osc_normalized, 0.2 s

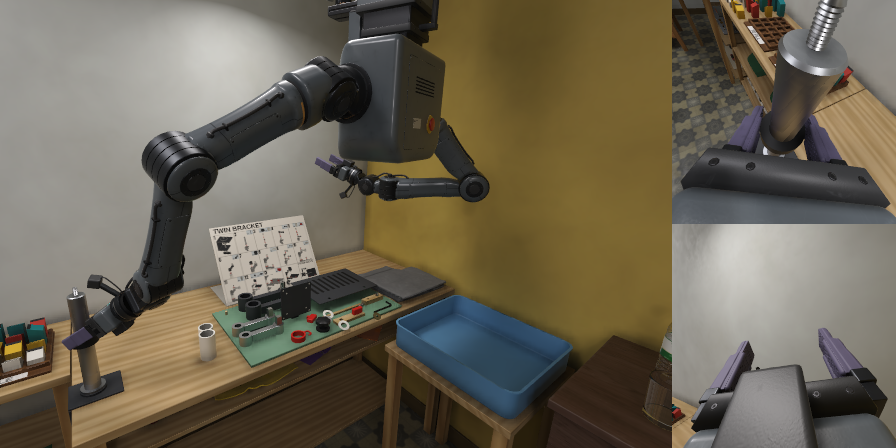R 376 -237 1286, 92 8 39, 6 -100 6, 94. L 475 615 920, 69 48 -54, 57 -82 0, 57. Base. Camera -407 881 1394, 53 -81 -26, -83 -55 2

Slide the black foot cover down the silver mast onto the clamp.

[0.000, 0.000, 0.000, 0.000, 0.000, 0.000, -1.00, 0.000, 0.000, -0.220, 0.000, 0.000, 0.000, -0.09, 0.000, 0.000, 0.000]
